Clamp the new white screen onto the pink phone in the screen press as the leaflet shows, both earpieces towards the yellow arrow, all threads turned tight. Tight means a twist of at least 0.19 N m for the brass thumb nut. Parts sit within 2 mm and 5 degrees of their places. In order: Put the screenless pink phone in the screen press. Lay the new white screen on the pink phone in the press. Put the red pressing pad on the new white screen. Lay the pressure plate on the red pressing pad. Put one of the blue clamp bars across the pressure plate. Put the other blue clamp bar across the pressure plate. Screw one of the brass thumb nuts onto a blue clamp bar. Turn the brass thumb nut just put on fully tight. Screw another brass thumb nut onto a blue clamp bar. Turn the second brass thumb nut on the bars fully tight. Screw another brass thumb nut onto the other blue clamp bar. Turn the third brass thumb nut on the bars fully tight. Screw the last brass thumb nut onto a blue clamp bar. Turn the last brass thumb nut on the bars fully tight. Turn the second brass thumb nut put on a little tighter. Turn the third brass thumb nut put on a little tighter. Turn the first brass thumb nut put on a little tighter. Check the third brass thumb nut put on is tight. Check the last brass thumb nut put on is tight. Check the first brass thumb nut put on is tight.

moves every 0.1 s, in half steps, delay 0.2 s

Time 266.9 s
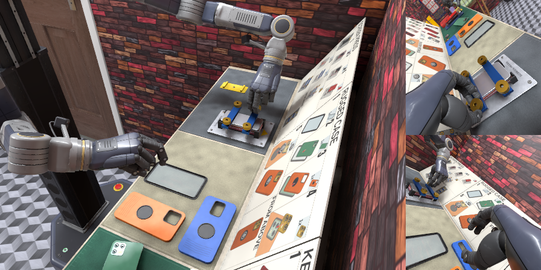C541 R466620366550585515581447525038t515520625i524573625m506573625r490540566l479539559e373623400 L536638445500600500535500594018t513470624i524437625m506437625r490457556l478458551e482585509

L500500500498404499500t501504500i500496500m500497500e442536548
L500498500498408499500t501505500i500494500m500494499r500500503l500501501
L497498498500410500500m500495500r500503506l501502505
L497498498500410500500r500502504l500502504
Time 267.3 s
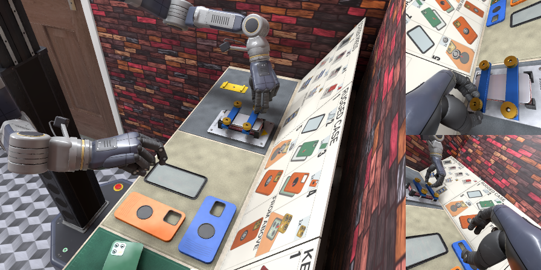C541 R466620367550585515581447525038t515520625i524573625m506573625r490540566l479539559e373622400 L537639446500600501464499593026t514474624i524433625m506433625r490457556l478458551e469593520

L498498499500408500500t500502501m501499501r500502506l501502506
L498498499500406500500r500501505
L498498499500404500500l501500504
L499500502500402500500i499500501r500500502l500500502e514522439
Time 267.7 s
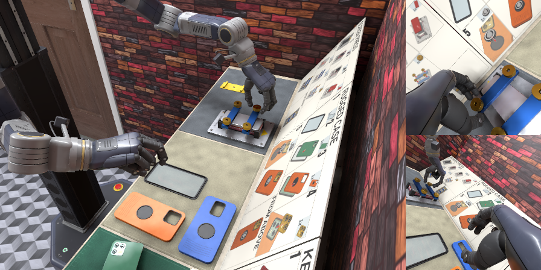C541 R466620367550585515581447525038t515520625i524573625m506573625r490540566l479539559e373622400 L536638445499600500413500550034t514477624i524429625m506428625r490459562l478461556e464601517

L497500500503402500500t501500500r500500501
L499500502504402501500l500500501
L497502500502402501500e545490419
L497500500502402501500
